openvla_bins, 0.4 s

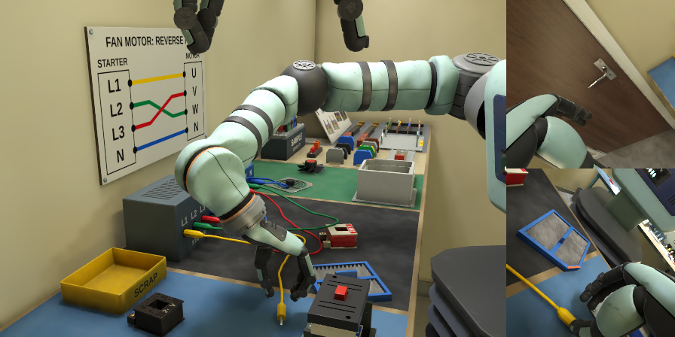R 42 173 676, 1 96 27, 100 2 -8, 22, tips 13 22 105, 20 57 105, 6 57 105. L 15 -80 279, 1 96 27, 100 -1 2, 80, tips 13 6 104, 18 -86 105, 3 -86 105. Base. Camera 391, -1 -96 -27

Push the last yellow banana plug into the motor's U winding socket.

128 147 136 128 128 128 70 128 128 128 128 128 128 128 128 128 128 128 128 128 128 128 252 128 128 128 128 128 128 128 128 128 128 128 128
